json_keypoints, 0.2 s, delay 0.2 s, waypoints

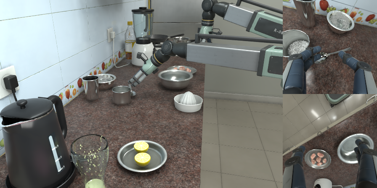R 506 -402 1075, 4 -2 -100, 45 89 0, 126, tips 0 -75 146, 12 74 147, -12 74 147. L 823 -177 989, 72 -13 -68, -1 -98 17, 45, tips 0 32 146, 12 -31 147, -12 -31 147. Camera 507 864 1382, 24 -89 -40, -97 -25 -2
{"right": {"points": [501.0, -399.6, 1194.9, 472.6, -467.3, 1075.1, 539.0, -337.2, 1074.8], "thumb": [0.0, -74.9, 145.6], "index": [11.5, 73.6, 146.7], "middle": [-11.5, 73.6, 146.7]}, "left": {"points": [736.0, -161.9, 1070.4, 822.7, -209.0, 994.8, 823.2, -145.0, 983.4], "thumb": [0.0, 31.5, 145.7], "index": [11.5, -30.6, 146.6], "middle": [-11.5, -30.7, 146.8]}}

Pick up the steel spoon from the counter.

{"right": {"points": [501.2, -399.2, 1195.0, 473.0, -467.0, 1075.3, 538.5, -336.4, 1075.0]}, "left": {"points": [743.2, -174.3, 1056.8, 834.4, -216.8, 983.8, 831.6, -152.7, 972.0], "thumb": [0.0, 31.5, 144.7], "index": [11.5, -30.2, 146.8], "middle": [-11.5, -30.8, 146.9]}}
